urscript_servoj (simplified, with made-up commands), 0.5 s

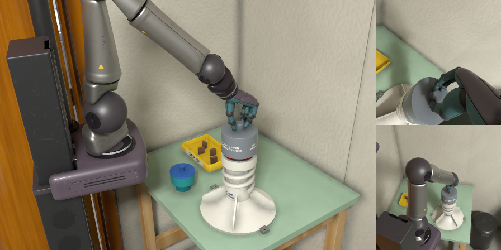R joints 46 6 33 129 47 19 -71, 440 -24 960, 0 -1 -100, 96 28 0, 20, tips 15 27 124, 24 62 125, 7 62 125, -10 43 56, -22 42 51. Torso joints 647. Base. Camera -4 -1044 1577, 24 84 -48, 96 -29 -4
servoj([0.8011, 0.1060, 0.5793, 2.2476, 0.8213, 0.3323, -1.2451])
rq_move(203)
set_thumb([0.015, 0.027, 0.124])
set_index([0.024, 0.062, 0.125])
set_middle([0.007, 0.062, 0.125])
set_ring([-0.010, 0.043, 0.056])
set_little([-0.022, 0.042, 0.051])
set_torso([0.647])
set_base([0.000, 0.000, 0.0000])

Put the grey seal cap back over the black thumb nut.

servoj([0.8241, 0.1700, 0.6060, 2.2609, 0.8941, 0.2752, -1.3453])
rq_move(243)
set_thumb([0.020, 0.057, 0.112])
set_index([0.022, 0.047, 0.120])
set_middle([0.006, 0.047, 0.119])
set_little([-0.021, 0.042, 0.051])
set_base([0.000, 0.000, -0.0003])
